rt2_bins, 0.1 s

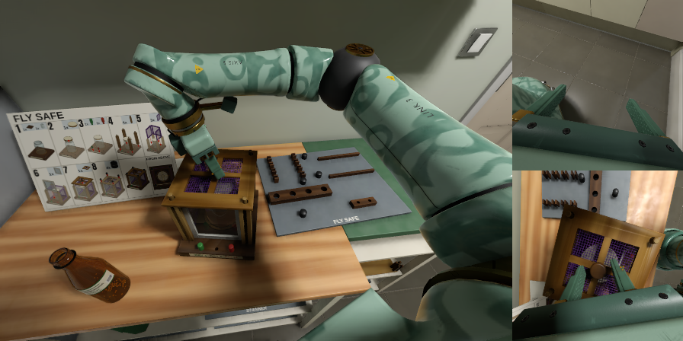R 487 -99 1044, 0 -26 -96, -100 0 0, 46. L -97 336 468, -71 -1 -71, 12 98 -13, 110. Base. Head -27 44. Camera 150 -37 1351, 64 -32 -70, -45 -89 0

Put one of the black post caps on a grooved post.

0 128 127 137 128 128 128 149 128 128 128 128 128 128 0 128 128 128 128 128
